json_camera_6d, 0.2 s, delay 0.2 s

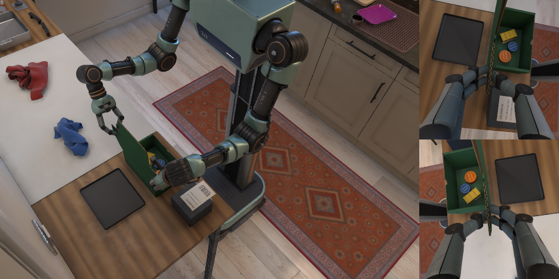R -364 -35 1381, 28 84 46, -82 46 -34, 0, tips 0 -8 145, 12 7 146, -12 8 147. L -179 143 1258, -38 20 90, 69 -59 42, 0, tips 0 8 145, 12 -7 146, -12 -8 146. Base. Camera 1281, 5 -60 -80
{"right": {"position": [-0.364, -0.035, 1.381], "rotation": [0.498, 0.281, -0.820, -0.820, 0.460, -0.341], "gripper": 0.000, "thumb": [0.000, -0.008, 0.145], "index": [0.012, 0.007, 0.146], "middle": [-0.012, 0.008, 0.147]}, "left": {"position": [-0.179, 0.143, 1.258], "rotation": [-0.613, -0.786, -0.086, 0.692, -0.586, 0.422], "gripper": 0.000, "thumb": [0.000, 0.008, 0.145], "index": [0.012, -0.007, 0.146], "middle": [-0.012, -0.008, 0.146]}, "base": [0.000, 0.000, 0.000]}

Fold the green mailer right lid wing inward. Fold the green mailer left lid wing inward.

{"right": {"position": [-0.351, -0.039, 1.385], "rotation": [0.225, 0.409, -0.884, -0.933, 0.352, -0.075], "gripper": 0.000, "thumb": [0.000, 0.000, 0.142], "index": [0.012, 0.002, 0.144], "middle": [-0.012, -0.001, 0.144]}, "left": {"position": [-0.170, 0.132, 1.266], "rotation": [-0.791, -0.575, -0.212, 0.476, -0.794, 0.377], "gripper": 0.000, "thumb": [0.000, 0.000, 0.141], "index": [0.012, -0.002, 0.144], "middle": [-0.012, -0.002, 0.144]}, "base": [0.000, 0.000, 0.000]}
